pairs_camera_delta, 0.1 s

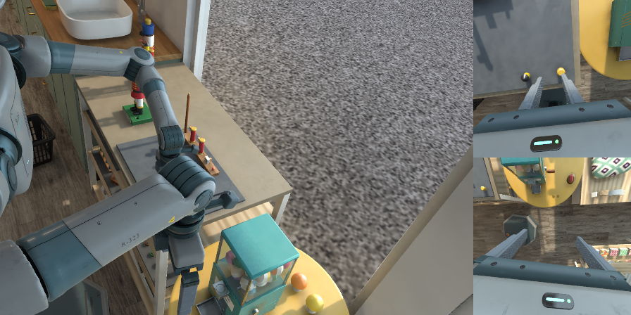R -117 229 749, -16 73 67, 33 68 -66, 128. L -247 125 1395, -16 72 68, 51 65 -57, 48. Base. Camera 1168, 16 -73 -67

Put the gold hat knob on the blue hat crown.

R: position x=+0 y=+0 z=+0 rotation rx=+0.0 ry=+0.1 rz=+0.0 | L: position x=+6 y=+46 z=+6 rotation rx=-0.3 ry=+0.0 rz=-0.3 | base forward=+0 left=+0 turn_left=+0.0
